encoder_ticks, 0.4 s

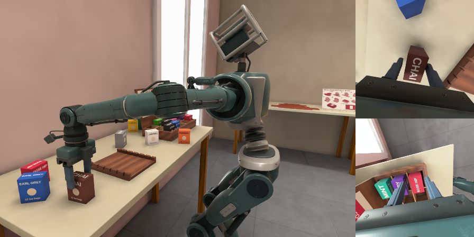R joints 116 72 -116 90 -83 89 107, 448 -459 152, 0 -1 -100, -100 2 0, 51. L joints 108 77 -121 73 -82 77 1, 426 581 70, 1 1 -100, 13 -99 0, 60. Torso joints 346. Base. Camera -94 975 405, 40 -89 -22, -91 -42 2
3366,2872,732,3071,1105,3064,3260,51,3277,2930,668,2879,1110,2928,2061,60,346,0,0,2048

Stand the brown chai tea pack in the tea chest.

3366,2872,732,3071,1105,3064,3261,51,3277,2929,668,2879,1110,2928,2060,43,346,0,0,2048
